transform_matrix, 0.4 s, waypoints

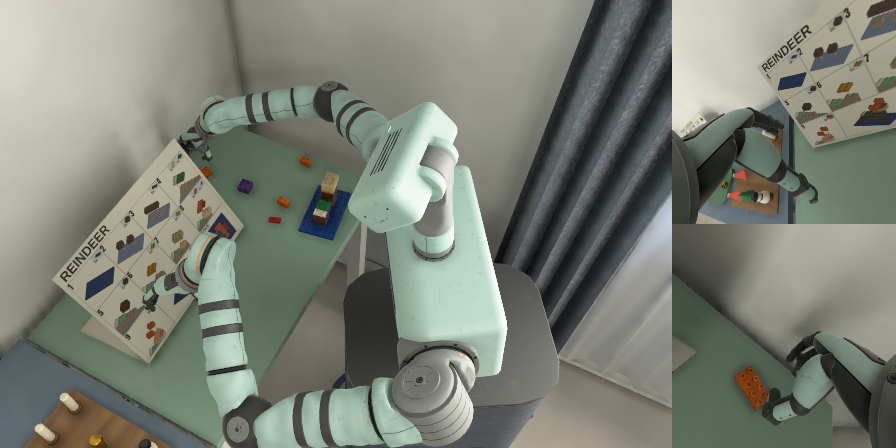R 552 -581 74, 1 8 -100, 83 -56 -4, 29, tips 13 11 90, 13 67 92, 5 37 62. L 518 -55 229, 0 0 -100, -100 0 0, 81, tips 13 10 103, 18 -89 104, 3 -89 105. Base. Camera 237 546 1303, -3 -58 -81, -100 6 0
right matrix: 0.560 0.828 0.005 0.552 0.826 -0.559 0.080 -0.581 0.070 -0.041 -0.997 0.074; gripper: 0.029; thumb: 0.013 0.011 0.090; index: 0.013 0.067 0.092; middle: 0.005 0.037 0.062
left matrix: -0.001 -1.000 -0.001 0.518 -1.000 0.001 0.002 -0.055 -0.002 0.001 -1.000 0.229; gripper: 0.081; thumb: 0.013 0.010 0.103; index: 0.018 -0.089 0.104; middle: 0.003 -0.089 0.105
base: 0.000 0.000 0.000

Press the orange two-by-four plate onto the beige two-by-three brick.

right matrix: 0.774 0.633 0.031 0.554 0.630 -0.774 0.069 -0.581 0.068 -0.034 -0.997 0.036; thumb: 0.012 0.010 0.090; index: 0.013 0.068 0.091; middle: 0.005 0.037 0.063
left matrix: -0.001 -1.000 -0.002 0.518 -1.000 0.001 0.002 -0.056 -0.002 0.002 -1.000 0.229
